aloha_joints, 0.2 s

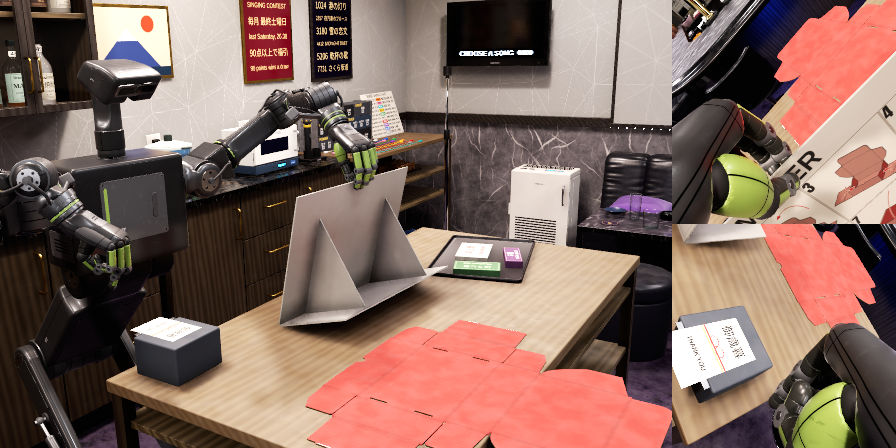R joints 94 76 -70 126 101 -72 7, 381 -232 196, -1 0 -100, 71 71 -1, 0, tips 21 44 81, 17 48 125, 6 43 74, -10 40 66, -23 39 60. L joints -5 116 24 111 103 -57 25, 455 345 289, 11 1 -99, -98 15 -11, 0, tips 16 -45 123, 20 -59 125, 4 -56 125, -13 -55 121, -27 -55 110. Torso joints 345. Base. Camera 1473 -825 592, -66 71 -25, 74 67 -3
[-0.084, 2.029, 0.424, 1.933, 1.792, -0.996, 0.436, 0.00, 0.016, -0.045, 0.123, 0.020, -0.059, 0.125, 0.004, -0.056, 0.125, -0.013, -0.055, 0.121, -0.027, -0.055, 0.110, 1.638, 1.329, -1.228, 2.196, 1.756, -1.254, 0.123, 0.00, 0.021, 0.044, 0.081, 0.017, 0.048, 0.125, 0.006, 0.043, 0.074, -0.010, 0.040, 0.066, -0.023, 0.039, 0.060, 0.345, 0.000, 0.000, 0.000]

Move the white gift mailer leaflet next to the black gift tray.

[0.029, 1.978, 0.397, 2.004, 1.758, -1.057, 0.465, 0.00, 0.017, -0.059, 0.116, 0.020, -0.051, 0.122, 0.005, -0.049, 0.122, -0.013, -0.056, 0.121, -0.027, -0.055, 0.110, 1.638, 1.329, -1.228, 2.196, 1.755, -1.254, 0.124, 0.00, 0.021, 0.044, 0.080, 0.017, 0.048, 0.124, 0.006, 0.043, 0.074, -0.010, 0.040, 0.066, -0.023, 0.039, 0.060, 0.345, 0.000, 0.000, 0.000]
